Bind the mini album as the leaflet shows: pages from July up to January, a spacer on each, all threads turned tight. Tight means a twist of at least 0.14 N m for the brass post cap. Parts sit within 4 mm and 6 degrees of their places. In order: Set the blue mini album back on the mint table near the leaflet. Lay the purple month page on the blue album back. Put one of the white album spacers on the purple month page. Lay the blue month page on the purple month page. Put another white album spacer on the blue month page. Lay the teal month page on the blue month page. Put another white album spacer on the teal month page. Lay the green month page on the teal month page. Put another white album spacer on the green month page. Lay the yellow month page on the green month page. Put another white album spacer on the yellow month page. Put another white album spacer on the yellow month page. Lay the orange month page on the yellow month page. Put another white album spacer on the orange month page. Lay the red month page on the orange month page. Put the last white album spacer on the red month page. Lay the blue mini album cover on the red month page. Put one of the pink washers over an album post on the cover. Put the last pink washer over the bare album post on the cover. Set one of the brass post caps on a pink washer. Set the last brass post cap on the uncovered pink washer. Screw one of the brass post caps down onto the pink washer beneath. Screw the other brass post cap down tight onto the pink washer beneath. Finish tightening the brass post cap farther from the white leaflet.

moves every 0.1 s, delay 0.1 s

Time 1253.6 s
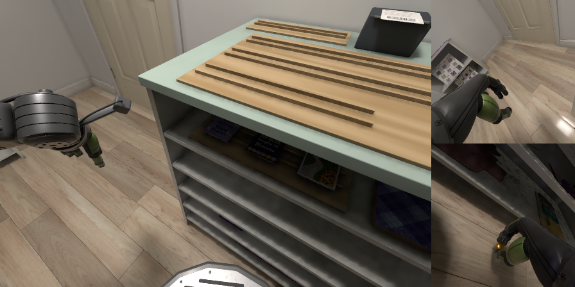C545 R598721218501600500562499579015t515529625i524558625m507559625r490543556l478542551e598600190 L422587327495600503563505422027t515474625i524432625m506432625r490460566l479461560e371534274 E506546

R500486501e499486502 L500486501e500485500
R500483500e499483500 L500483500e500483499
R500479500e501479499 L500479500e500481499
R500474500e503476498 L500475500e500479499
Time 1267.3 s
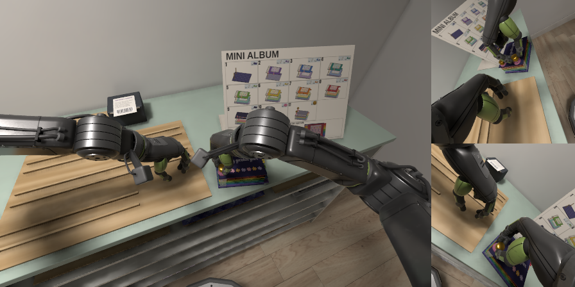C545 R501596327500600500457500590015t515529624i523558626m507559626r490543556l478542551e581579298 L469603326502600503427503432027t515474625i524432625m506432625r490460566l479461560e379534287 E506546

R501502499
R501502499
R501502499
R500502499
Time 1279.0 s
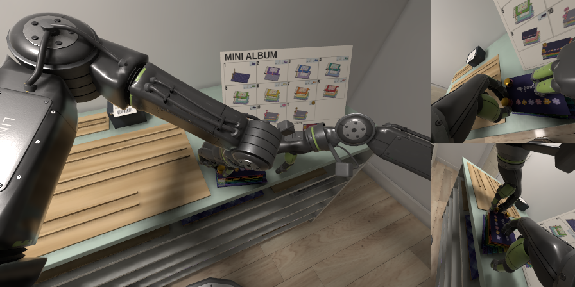C545 R532603334476596510408474528067t515506624i523588625m506587625r490540566l479539559e618562272 L499599329497600504549505413018t516471625i524438626m506438626r490460566l479461560e445524317 E506546

Rm499507504 L498500501500548499500t502478492i498512496m499510495r500500497l500500497e456495495
L499499502500550499500t502475490i498513495m499510494
L499499502501551499500t501480493i498511496m499508496r500500497e448502489
L499498502501550499500i498512496m500509497r500500497l501499498
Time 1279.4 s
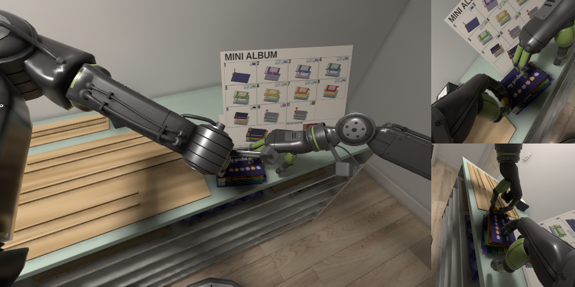C545 R532603334476596510408474528067t515506624i523588625m506587625r490540566l479539559e618562272 L499600329499600505479504402013t516469624i524440625m506441624r490460563l479460557e427522315 E506546

L499497502500548499500t500482494m500508497l501499498e456503485
L499498502500545499500t500484495i498511497m500508497r500500497l501499498e469497485
L500498501500537498500t500486496i498510497m500507497r500500497l500500498e486487487
Rm499508504 L500498501500528498500t499487496i499509497m500506497l500500498
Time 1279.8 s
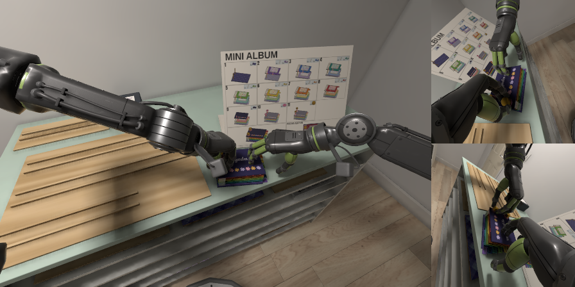C545 R532603334475596510408474528067t515506624i523588625m506587625r490540566l479539559e618562272 L499600328502600504421504439013t516469624i524440626m506441625r490460560l479459555e409522309 E506546

Rm499508503 L500498501500523499500t500489497i499508497m500506498r500499497l500500498
L500498501500521499500t500490497m500505498l500500498
L500498502500521499500i498507498l500499498e492515503
L499498502500523499500t501490497i498506498r499499499e483540508
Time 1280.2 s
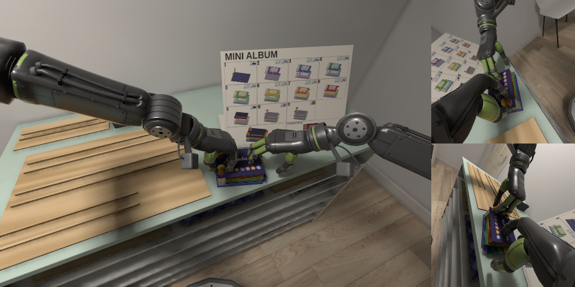C545 R532603334476596510408474528067t515506624i523588625m507588625r490540566l479539559e618562272 L499599329504600503405505469014t515470624i524441625m506441625r491459557l479459552e408518306 E506546

Rm498507503 L498498502500527500500m500504498r499499499l500499499e484552510
L498498502500529500500t501490497r499498499e492551510
L498498501500532499500t501489497e502546510
L498498501500540499500
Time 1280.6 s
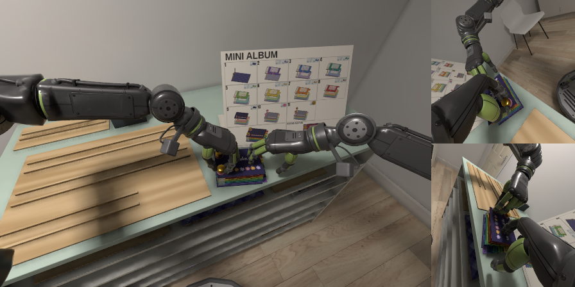C545 R532603334476596510408474528068t515506624i523588625m506589625r490540566l479539559e618562272 L499600329504600501400504509015t515470624i524440626m506441625r490458556l478458551e403538310 E506546

L499497501500548499500t501488497i499507498m500505498
L499497501500551499500i499508498
Rm499505503 L499498501501551498500t501487497
R498516499 L499498501501551499500t501488497e548502514
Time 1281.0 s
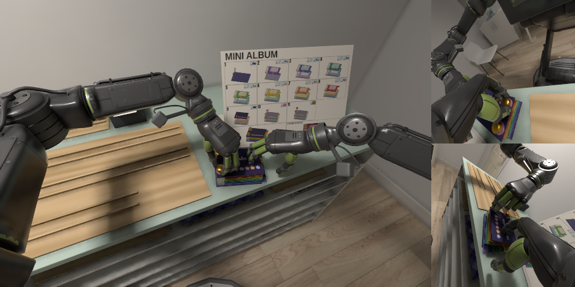C545 R532603334475596510408474528068t515506624i523588625m506590625r490540566l479539559e618562272 L499599329504600497430505571015t515470624i524440626m506441625r490457556l478458551e414550316 E506546

Rm499504503 L499498501501550500500t500490497i499506497m500504498e552493511
L500499501501551500500t500492498i499506498m500503499e552489507
L499499501501543500500t500493498i499505498m500502499
Rm498503504 L499498501501523500500t500492498r500500501
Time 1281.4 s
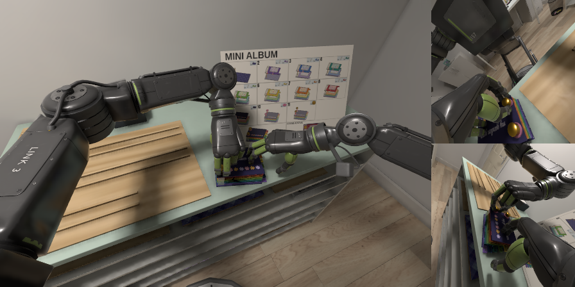C545 R532602334475596510408474528068t515506624i523588625m506589625r490540566l479539559e618562272 L499599329502600494497506600015t516471625i524440626m506441625r490457556l478458551e435550321 E506546

L499498501501507501500t499492498
Lt499491498l500500501
Rm499503504 Lt499492498
Rm499503503 Lt499493498m500501499
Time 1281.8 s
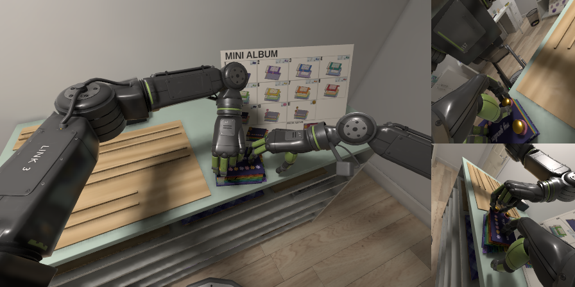C545 R532602334475596510408474528068t515506624i523588625m506589625r490540566l479539559e618562272 L499599329501600494510505599015t516471625i524440626m506441625r490457557l478458551e440549322 E506546

Lr500500501l501501501
Rm499502503 L499498501
Lt499492498m500502499
Lt499491498m500503499
Lt499490498i498506498r500500499l500499499
hold
Rm499501503 Lt500491498
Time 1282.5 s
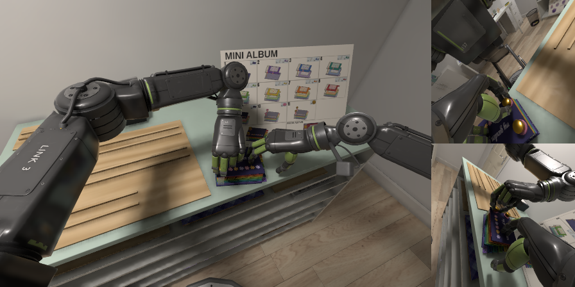C545 R532602334475596510408474528068t515506624i523588625m506589625r490540566l479539559e618562272 L499598329500600495510505599015t516471625i524440626m506441625r490458558l478459552e441549321 E506546

L499498501500498500500t500495499i500504499m500501500
L499498501500495500500t500499500i500501500m500501500r500500501l500501501
L499498501500485500500t500502500i500498500m500498500
Rm499500503 L499499500499467500500t500504500i500496500m500496500e470499498
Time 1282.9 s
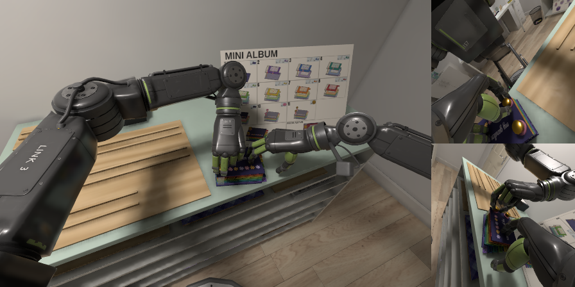C545 R532602334475596510408474528068t515506624i523588625m506589625r490540566l479539559e618562272 L499598329500600495503505600017t515471625i524439626m506440626r490458557l478459552e440549321 E506546

L498500500499454500500t500506499i500492499m500492499r500501502l501500501
L498500501499450500500l501501504
L498500501499449500500t500500499i500496500e450495487
Rm499500503 L499500500500448501500t500498500m500499500r500500502l500500503
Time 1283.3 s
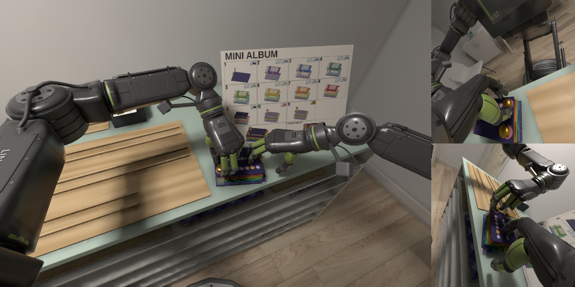C545 R532602334475596510408474528068t515506624i523588625m506588625r490540566l479539559e618562272 L500598329504600497440505580029t515477624i524432625m506433625r490459560l479460555e423549319 E506546

L499500500500450501500r500500502l500500503
L499501500499454500500l500500502e467481483
L500501501500457499500r500500502e479469485
L500501501500464500500r500500502l500500501
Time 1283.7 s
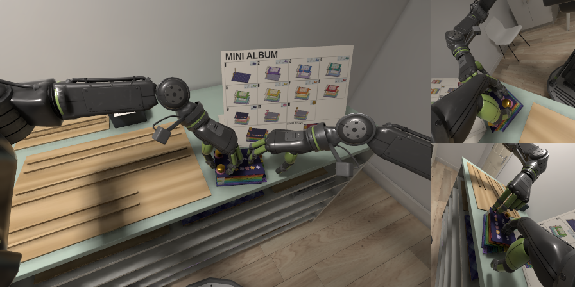C545 R532603334475596510408474528068t515506624i523588625m506588625r490540566l479539559e618562272 L499599329504600500402504520027t515475624i524432626m506432625r490459562l478460558e406543312 E506546

L500500500499471500500r500500502
Rm499499503 L500500501499473500500r500500502
L500501501500474500500l501501501e509464493
L499501500500475500500r500500502
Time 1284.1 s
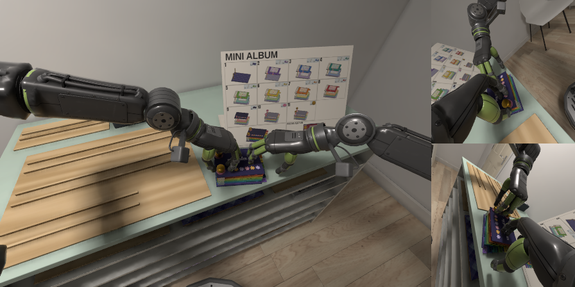C545 R532603334475596510408474528068t515506624i523588625m506588625r490540566l479539559e618562272 L500599329504600503403505476027t515474624i524432626m506433625r490459564l478460559e403530308 E506546

L499500501499475500500r500501501
L500500502499474500500r500501501
L500500502500473500500
Rm500499503 L499501502500466500500
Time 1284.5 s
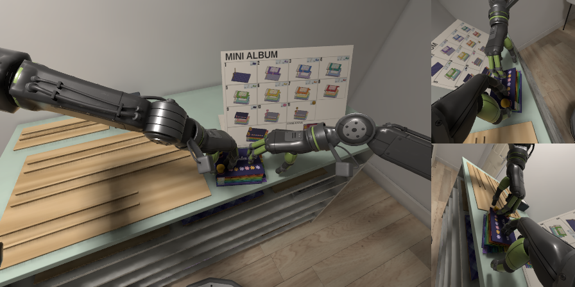C545 R532603334475596510408474528068t515506624i523588625m506588625r490540566l479539559e618562272 L499599328503600504419505442027t515474624i524432626m506433625r490460566l479461560e407522308 E506546

L499501502500456500500e530500514
L500500502499451500500
Rm500499503 L501500501499449500500e553494514
R499517499 L500501501499448501500
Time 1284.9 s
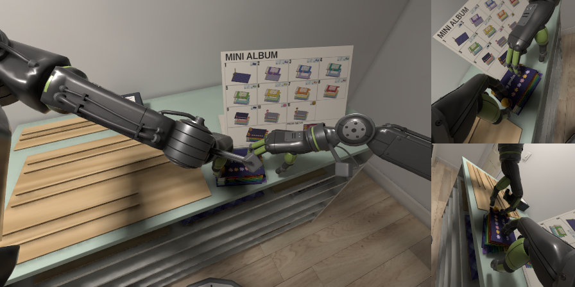C545 R532603334476596510408474528068t515506624i523588625m506588625r490540566l479539559e618562272 L500599329501600505471505404027t515474624i524432626m506433625r490460566l479461560e418523313 E506546

Rm499498503 L499500501499448502500
L499501501499448502500e552502505
L499501501499450501500
L499501500499466501500
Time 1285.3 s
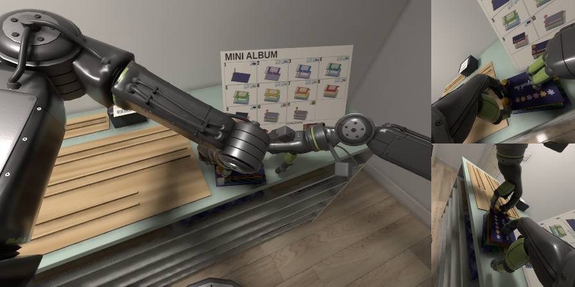C545 R532603334475596510408474528068t515506624i523588625m507588625r490540566l479539559e618562272 L499598329497600505546506412027t515474624i524432626m506433625r490460566l479461560e440523317 E506546

L499501500499487501500
hold
hold
Rm499498503
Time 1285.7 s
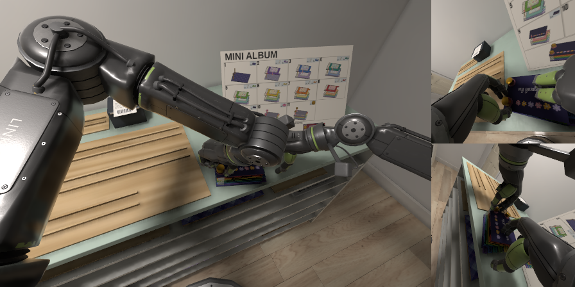C545 R532603334475596510408474528067t515506624i523588625m506588625r490540566l479539559e618562272 L499599329495600504564506423027t515474624i524432626m506433625r490460566l479461560e447525317 E506546

hold
hold
L500502502
hold
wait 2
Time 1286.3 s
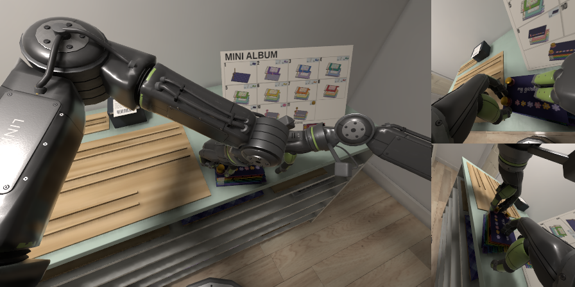C545 R532603334475596510408474528067t515506624i523588625m506588625r490540566l479539559e618562272 L500599329495600503564506423027t515474624i524432626m506433625r490460566l479461560e448525317 E506546

L497500502
L496500503
hold
hold
hold
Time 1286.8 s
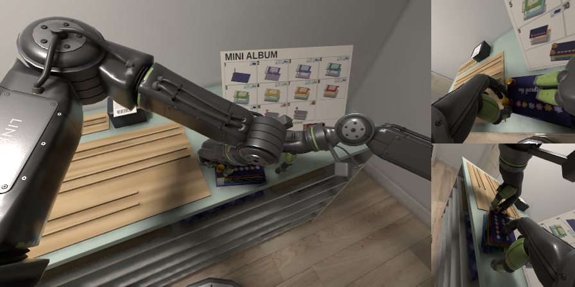C545 R532603334475596510408474528067t515506624i523588625m506588625r490540566l479539559e618562272 L499599329495600503564506423027t515474624i524432626m506433625r490460566l479461560e447525317 E506546

L499500501500501499500t500495500i500507499m500504500
L499500501500503499500
L499500501500507500500m500504500
L498500501500513500500t500501500i499504500m500505500
L498500502500528500500t500493498i499502499m500502499
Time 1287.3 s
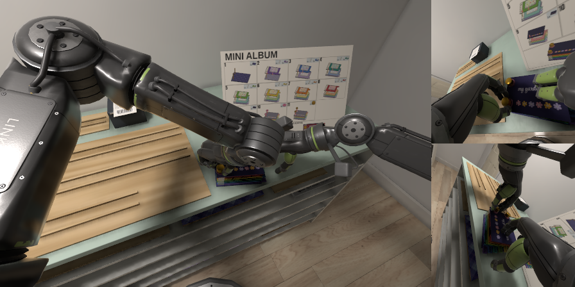C545 R532603334475596510408474528067t515506624i523588625m506588625r490540566l479539559e618562272 L499599329496600504559505420019t515471624i524438625m506436625r490460566l479461560e445525317 E506546

L498500502500543499500t501481494i498508498m500507497r500500497l500500498e464492496
L498500501500549499500t502476492i498509497m500507496l501500497
L498499502501549499500t502476491i498511496m500508496r500500497e450498491
L498499502501550499500t501475490i498513495m499509495r500500497l501499497
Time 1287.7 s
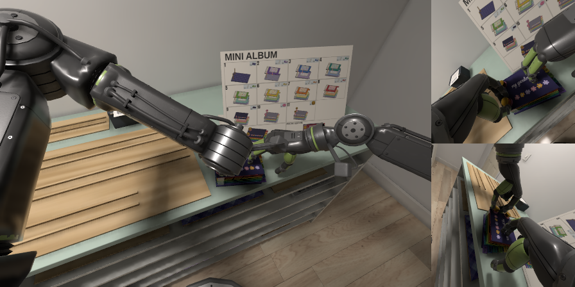C545 R532603334475596510408474528068t515506624i523588625m506588625r490540566l479539559e618562272 L499599329498600505507505400014t516468624i523438625m506439624r490460564l479461558e431523316 E506546

L499499502500550499500t501474489i498514494m499510495r500500497
L499499502500547499500t501471488i498517494m499513495l500500498e457502484
L499499502500544499500t501473489i498516494m500512495r500500497l500500498
Rm499498504 L500498502500537499500t501474489l500500498e484489488
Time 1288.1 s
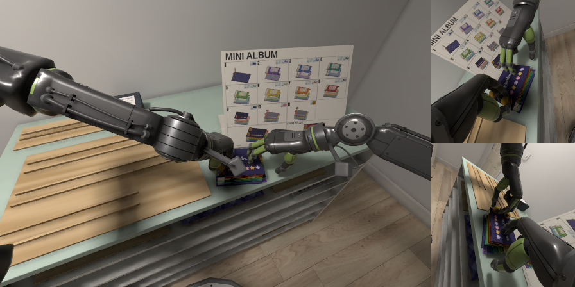C545 R532603334475596510408474528067t515506624i523588625m506588625r490540566l479539559e618562272 L499599329501600505438504422013t516467623i524438625m505440624r490460561l479460555e411524310 E506546

L500498502500529499500t501476491i497514495m500511495r500499497l500499498e495484491
L500499502500523499500t501479492i497512496m500510496l500499498
L500498502500522499500t501481493i498511496m500509496
L500498502500522499500t500483494i498509497m500508497r499499499l500499499e490519503
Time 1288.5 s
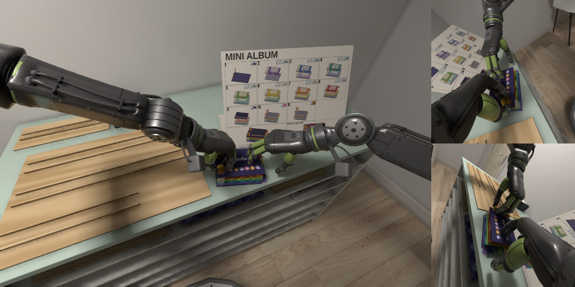C545 R532603334475596510408474528067t515506624i523588625m506587625r490540566l479539559e618562272 L499599329503600503409504458013t515467624i524439625m505439624r490459558l479460553e407520306 E506546

L500498502500524499500t500484495m500507497l500499499e484542508
L499498502500528499500t500484495i498508498r500499499
Rm499499503 L498498502500530499500t500485495m500506497r500499499
L499498501500534499500r500498499
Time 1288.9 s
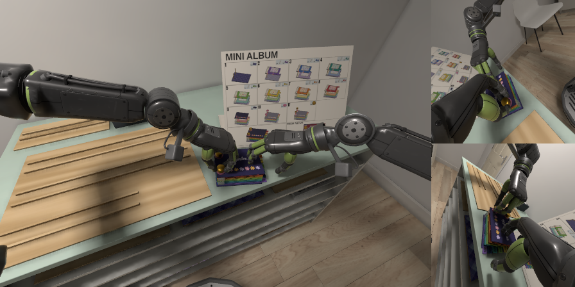C545 R532603334475596510408474528067t515506624i523588625m506587625r490540566l479539559e618562272 L499600329505600501400505493014t515468624i524439625m505440625r490458557l478458551e403533309 E506546

L499498501500541500500t500486496
L499498501501547499500e530520517
L499498501501550499500
Rm499499503 L499498501500551499500t500487496i499508497m501506497e546509517
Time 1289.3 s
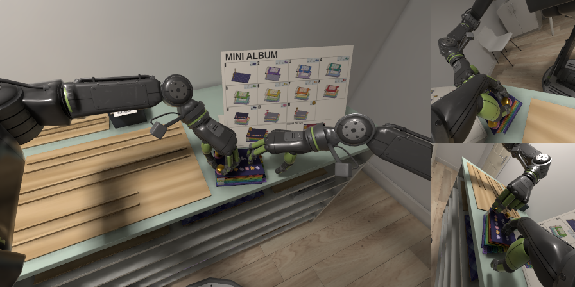C545 R532603334475596510408473528067t515506624i523588625m506588625r490540566l479539559e618562272 L499600329505600498413505550014t515468624i524439626m505439625r490457556l478458551e410545314 E506546

L499498501500551499500
L499499501501550499500t500488496i499507497e550502511
L499499500501550500500m500506498
L498499500500541500500e539495503
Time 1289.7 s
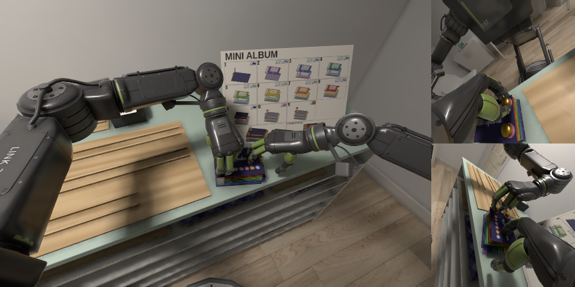C545 R532603334475596510408473528068t515506624i523588625m506588625r490540566l479539559e618562272 L499600329503600496472505596014t515468624i524440625m506439625r490457556l478458551e430549320 E506546

L498499501500521500500t501485495
Lt501484495m500506497
Li498507498
L498498500500500501500t501487496i498506498m500505497
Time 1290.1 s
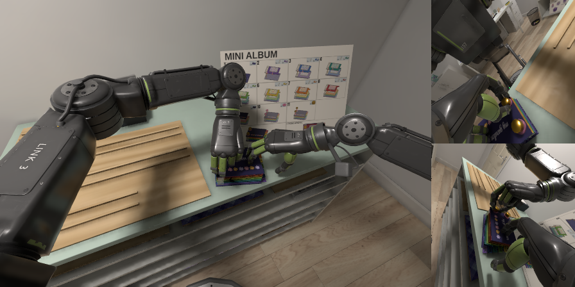C545 R532603334475596510408473528068t515506624i523588625m506588625r490540566l479539559e618562272 L499599329501600495509505599014t515469624i524440625m506439625r490457556l478458551e440547321 E506546

Rm499498503 Lt501485495i498507498m499506497
hold
L498498501500498500500t501491498i499504499m500504499
L498498501500495500500t500499500i500501500m501500500
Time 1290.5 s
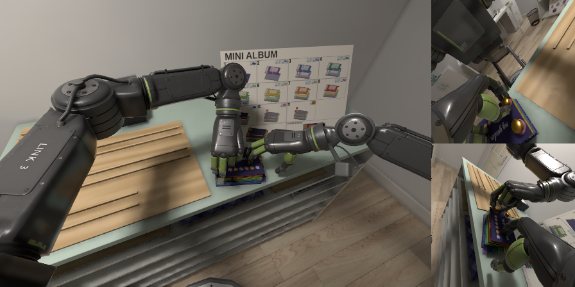C545 R532603334475596510408473528068t515506624i523588625m507588625r490540566l479539559e618562272 L499599329500600495509505599014t515469624i524440625m506439625r490457556l478458551e440547321 E506546

L498498500500485500500t500502500i500498500m501498500
L498498500500467500500t500504500i500496500m500496500
L498499501500454500500t501504500i500495500m500496500e456500495
Rm498498503 L498500501499449501500m500497500
